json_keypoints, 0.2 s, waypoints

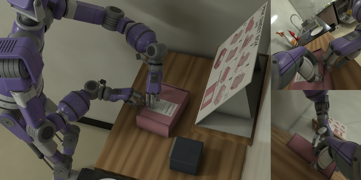R 466 -4 881, 70 -6 -71, 71 -6 70, 26, tips 15 26 124, 24 67 125, 6 68 125, -10 40 66. L 521 -10 923, 1 -1 -100, 0 100 -1, 42, tips 15 -18 124, 24 -76 125, 6 -75 125, -10 -40 66. Base. Camera 665 -1230 2304, -12 67 -73, 99 13 -4
{"right": {"points": [381.8, 3.0, 966.8, 449.4, -2.8, 865.2, 482.2, -5.5, 897.7], "thumb": [14.9, 26.4, 124.3], "index": [24.0, 67.3, 125.4], "middle": [6.4, 68.3, 124.6], "ring": [-10.0, 40.5, 66.2]}, "left": {"points": [520.4, -9.2, 1042.6, 521.1, 20.6, 922.3, 521.4, -41.2, 922.9], "thumb": [15.1, -18.5, 124.3], "index": [24.1, -75.5, 125.3], "middle": [5.9, -75.0, 124.8], "ring": [-10.0, -40.5, 66.4]}, "base": [0.0, 0.0, 0.000]}

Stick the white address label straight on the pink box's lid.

{"right": {"points": [382.6, 2.9, 967.1, 450.1, -2.7, 865.5, 482.8, -5.4, 897.7], "thumb": [14.8, 25.8, 124.2], "index": [24.0, 67.2, 125.4], "middle": [6.4, 68.0, 125.7], "ring": [-10.0, 40.4, 65.5]}, "left": {"points": [520.7, -9.2, 1038.6, 520.8, 22.2, 918.6, 521.1, -40.5, 918.6], "thumb": [15.2, -18.4, 124.3], "index": [24.2, -76.3, 125.5], "middle": [5.9, -76.9, 126.8]}, "base": [-0.1, -0.1, 0.000]}
